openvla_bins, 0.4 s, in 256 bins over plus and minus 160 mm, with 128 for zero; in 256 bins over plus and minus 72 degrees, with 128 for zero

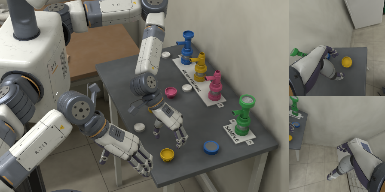R -49 172 1122, 1 75 66, 99 9 -11, 96, tips 15 -12 123, 21 106 124, 4 106 125, -13 107 122, -28 104 102. L 83 151 1510, 1 75 66, -87 -32 38, 68, tips 15 -5 125, 24 -88 126, 7 -88 126, -10 -41 66, -21 -39 59. Base. Camera 1186, -1 -75 -66

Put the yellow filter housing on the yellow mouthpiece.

128 128 128 128 128 128 255 128 128 128 128 128 128 128 128 128 128 128 128 128 128 128 126 147 131 129 129 129 183 128 128 128 128 128 128 128 128 128 128 128 128 128 128 128 128 128 128
